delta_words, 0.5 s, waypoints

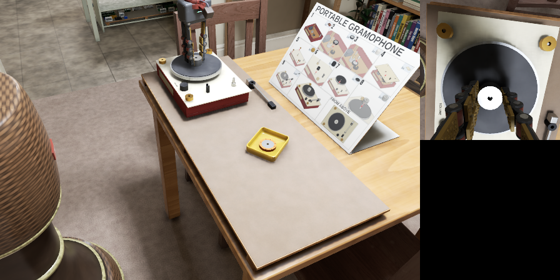R -45 520 1022, 0 100 0, 83 0 56, 35. Base. Camera 658, 0 65 76, 100 0 0

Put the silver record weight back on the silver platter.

R left 1 tipaway 0 open 14 B500500500
